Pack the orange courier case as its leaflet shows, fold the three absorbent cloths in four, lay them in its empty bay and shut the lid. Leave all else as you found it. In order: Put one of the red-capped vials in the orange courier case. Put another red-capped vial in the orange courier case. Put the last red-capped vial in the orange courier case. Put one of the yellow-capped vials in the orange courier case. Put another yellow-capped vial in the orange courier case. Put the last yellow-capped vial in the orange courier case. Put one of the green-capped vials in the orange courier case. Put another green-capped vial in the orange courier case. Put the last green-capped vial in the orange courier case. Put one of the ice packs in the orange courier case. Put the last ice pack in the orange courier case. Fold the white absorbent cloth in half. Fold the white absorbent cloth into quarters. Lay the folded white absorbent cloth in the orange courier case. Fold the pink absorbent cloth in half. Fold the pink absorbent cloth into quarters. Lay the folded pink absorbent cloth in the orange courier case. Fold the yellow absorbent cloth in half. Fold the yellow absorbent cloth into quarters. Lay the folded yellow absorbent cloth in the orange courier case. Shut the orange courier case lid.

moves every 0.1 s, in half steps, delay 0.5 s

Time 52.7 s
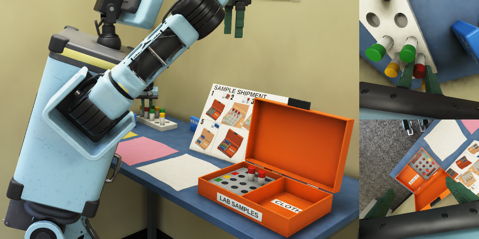C516 R536526560500600499485501599110e508507498 L459641768499597526400500498023e411560700

L500444500
L502436494
L505424484
L510430461500506500500
L520456429498514500500
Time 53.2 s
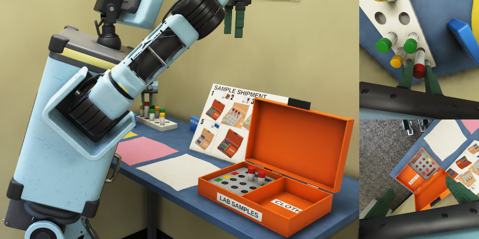C516 R536526560500600499485501599110e508507498 L459630768499597526400500498023e408559699

L527480409500518500500
L528494403500520500500
L528498403498520500500e471494486
L530498402498518500500e481500491
L530500402498516500500
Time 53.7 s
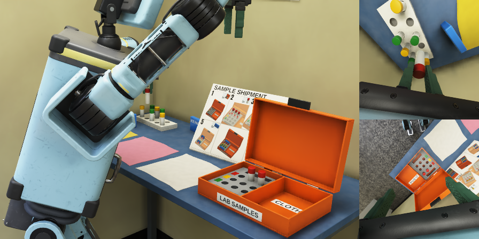C516 R536526560500600499485501599110e508507498 L462614759501597526400500503023e401555697

L530500402498518500500
L530500402498518502500
L530500402498518502500
L530498402500518500500e510508507
L532498402500518500500e515512511
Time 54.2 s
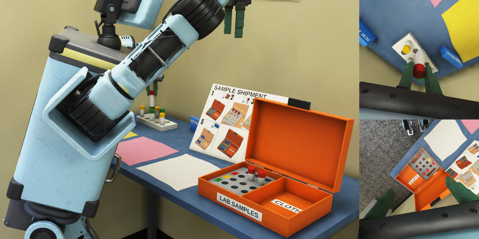C516 R536526560500600499485501599110e508507498 L470613732505596526402500521023e394552693

L534500404498518500500e527514516
L536502404498518500500
L540498406500520500500
L540500406500524500500
L542500406498526500500
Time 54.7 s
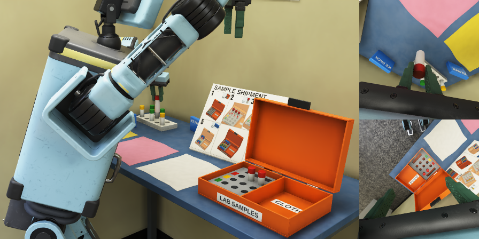C516 R536525560500600499485501599110e508507498 L478612704510596525407499538023e395552694

L546502407498528500500
L547502409500530500500
L549502411500532500500
L551500411500530500500
L551502409500530500500
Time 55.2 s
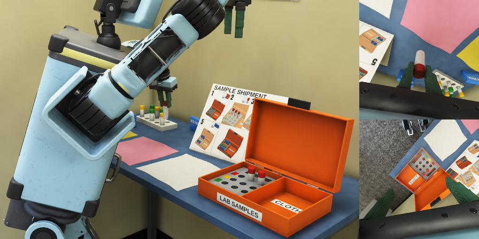C516 R536526560500600499485501599110e508507498 L488612678514597522417500556023e411558700

L551502409500530500500e619536483
L551500411500530500500
L551500411498530500500
L551502411498530500500
L551502411500532500500e597508452
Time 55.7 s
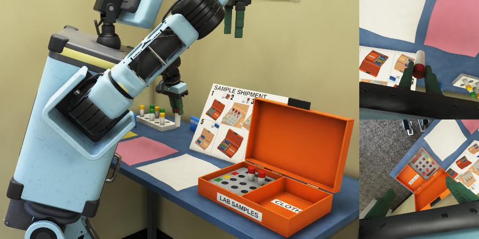C516 R536526560500600499485501599110e508507498 L501612652520597517437500578023e441570702

L553502411500532500500e591492447
L557502413500530500500e583496445
L559504415498530500500e576504440
L563504418498526498500
L565506422500522498500
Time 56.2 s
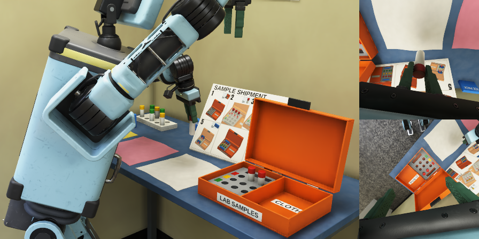C516 R536526560500600499485501599110e508507498 L515613627523597510462500593023e472576690

L566506426500520500500
L570506428498518500500
L572508430498518500500
L570512436498518500500
L559520445498516500500
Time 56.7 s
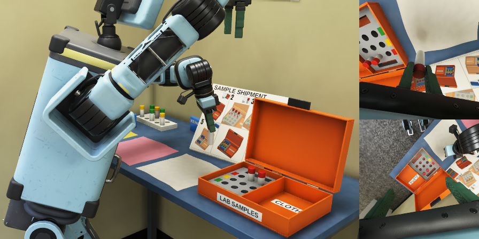C516 R536526560500600499485501599110e508507498 L532614604525597503488500599023e493577673

L542532462500510498500e516506463
L523544479500506498500
L510552493
L504552500
L502540502
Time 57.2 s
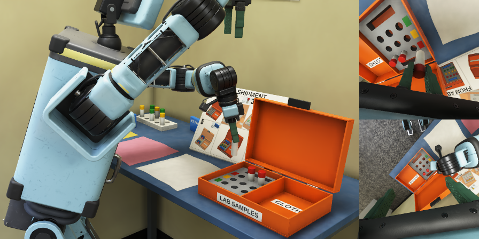C516 R536526560500600499485501599110e508507498 L550617585524597498505500600023e504578654

L500526500
L498510500
L498502500
hold
hold
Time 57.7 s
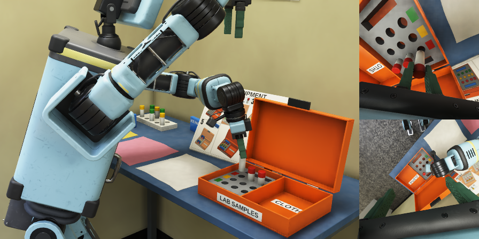C516 R536526560500600499485501599110e508507498 L554630582525597498508500600023e504583651

L502502502
L504504502500500502500
L502506502
L500506500
L500506500
L500506500
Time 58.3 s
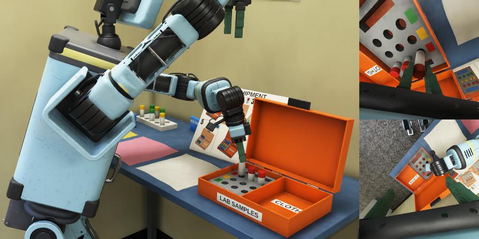C516 R536526560500600499485501599110e508507498 L553631582525597498508500600023e504584652

L500506500
L500506500
L500508500
L500508500
hold
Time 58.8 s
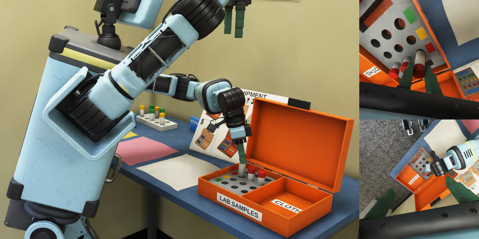C516 R536526560500600499485501599110e508507498 L554633582524597498508501600023e504585651

hold
hold
L500508500
L500516500
L500518500
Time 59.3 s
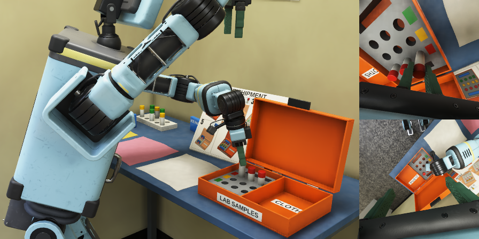C516 R536526560500600499485501599110e508507498 L554635582524597498508501600023e504586651

L500518500
L500518500
L500514500
L500508500
hold
hold
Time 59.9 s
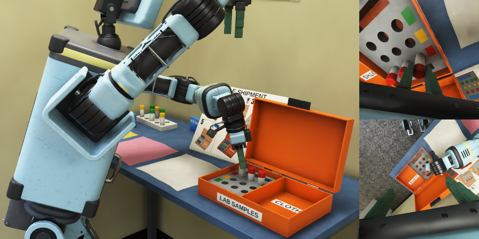C516 R536526560500600499485501599110e508507498 L554638582524597498507500600023e503588651

L500502500500500500510
L500502500500500500508
hold
hold
L500492500
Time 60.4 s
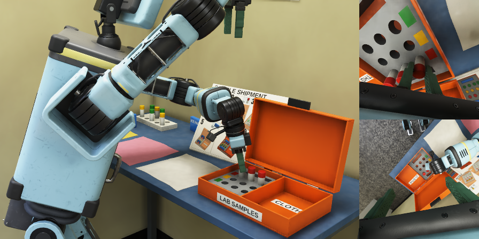C516 R536526560500600499485501599110e508507498 L554640582524597498508500600023e503589651

L500480500e504484502
L500468500
L500458500
L500460500
L500468500
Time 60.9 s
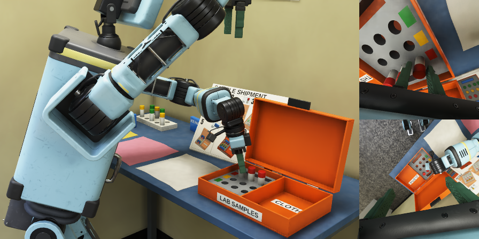C516 R536526560500600499485501599110e508507498 L554640582524597498508500600031e503589651

L500480500
L500490500
hold
hold
L489496509500496500500
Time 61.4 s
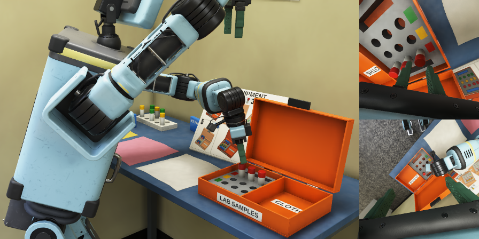C516 R536526560500600499485501599110e508507498 L554631583524597498508500600031e504583652

L477492523500494500500
L462486538500490500500
L447480549500486500500
L438478558500484498500e466488562
L434478566500482498500
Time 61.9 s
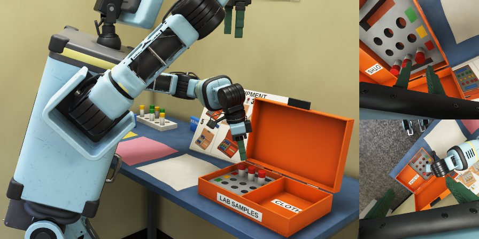C516 R536526560500600499485500599110e508507498 L553629583524597498506500600031e504583653

L434478572502480500500
L436478574502480500503
L438482574500480500500
L439486579500478502500
L441490581500474502500
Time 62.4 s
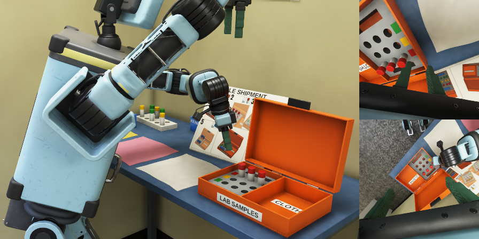C516 R536526560500600499485500599110e509507498 L538624597526597501493501600031e496581668

L443492583500470500500e422480558
L445494585500470500500
L449494587502470502500
L451498589502470502500
L451500589500470500500
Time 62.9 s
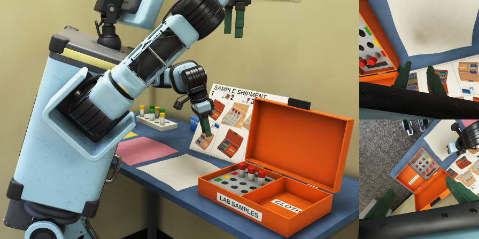C516 R536526560500600500485500599110e509507498 L520619621525597507469501595034e478579685

L451500587500470500500
L453500587500472502500
L453500587500472502500
L453500589500470500500
L455500589500470500500
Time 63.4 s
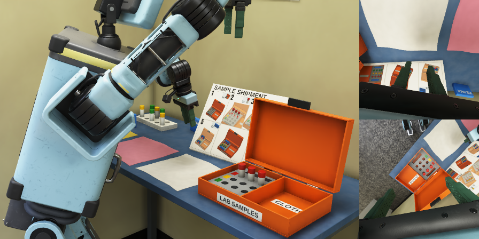C516 R536526560500600499485500599110e509507498 L507618643522597514446500584034e452573699

L457502590500470500500
L461502592500470500500
L464502594502470500500e435476484
L468504594502470500500e447486485
L472506595500472500500e455488487
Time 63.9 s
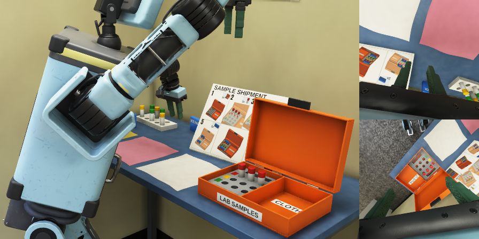C516 R536526560500600499485500599110e508507498 L495618668517597519425500566034e422563702

L474506595500474500500e471488488
L480506597500474500500e480492493
L482510597500474500500e494502498
L488508597502472500500
L488510595502472500500
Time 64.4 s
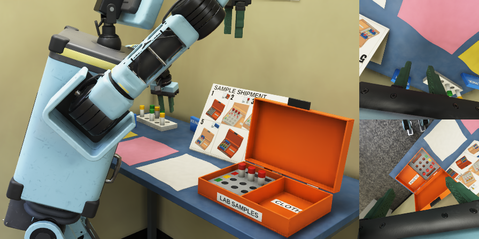C516 R536526560500600499485501599110e509507498 L485619694510597523409500542034e405557698

L490510596500474500500
L493510592500474500500
L491516584502476500500
L494528560502484500500
L498538536502490500500
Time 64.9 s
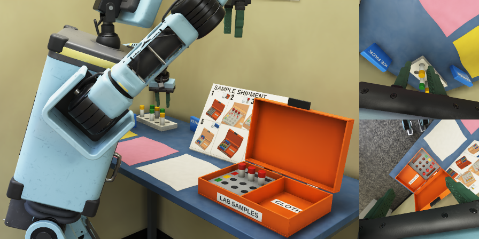C516 R536526560500600499485501599110e508507497 L481621722504597525401500517034e403556698

L499538516
L500530506
L502516502
L500506500
hold
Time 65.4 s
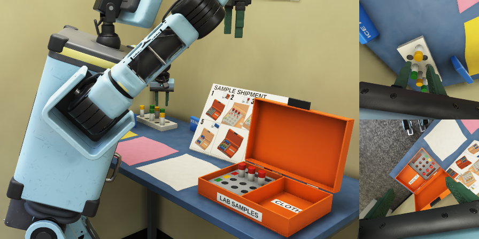C516 R536526560500600499485500599110e508506497 L479628741499597525400499498034e409559700

hold
L502512498
L502524498
L504528500
L502528500
L502528498
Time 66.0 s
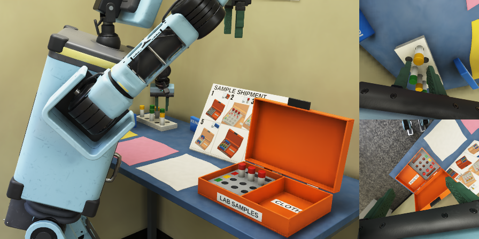C516 R536526560500600499485501599110e508506498 L479632742499597526400499498034e410559700

L502524498500502498500
L502514500
L500504500500500500500
hold
hold
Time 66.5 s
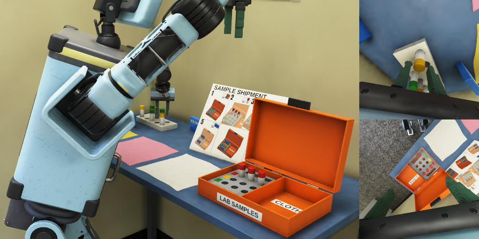C516 R536526560500600499485501599110e508506498 L480639742499597526400499498034e413560701

L500500500500500500479
hold
hold
hold
L500498500
L500484500
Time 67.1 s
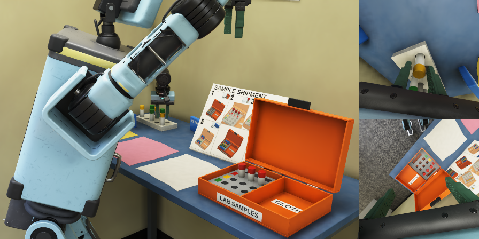C516 R536526560500600499485501599110e508506498 L480641742500597526400500498034e413561701

L500470500
L500460500
L500454500
L500448500e484500495
L500444498
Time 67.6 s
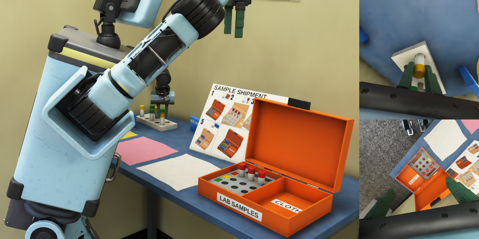C516 R536526560500600499485501599110e508507498 L480639742500597526400500498023e413560701

L501430490
L499420478500502500500
L501442450498512500500
L505468422498524500500
L507484408500528500500
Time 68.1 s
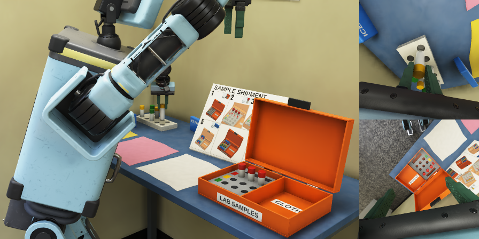C516 R536526560500600499485501599110e509507498 L480625741500597526400500499023e409559700

L506494402500528502500e478498493
L506498400500526502500
L510498400500526500500
L512500401498528500500
L516500401498528500500
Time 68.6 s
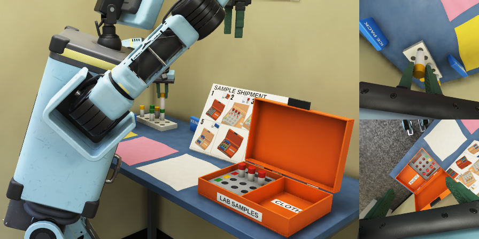C516 R536526560500600499485501599110e508507498 L481613725504596526401500513023e403556697

L522500401498526500500
L526500403500526500500
L532500404500530500500
L536500406498532500500
L540500406498530500500
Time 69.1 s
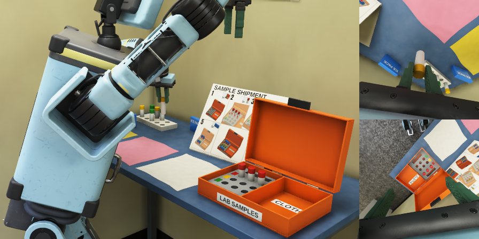C516 R536526560500600499485501599110e509507498 L483612698510596524408500539023e402556697

L543500408500530500500
L547500411500530502500
L549502411500530502500e616534499
L549502411500530500500
L551500411500530498500
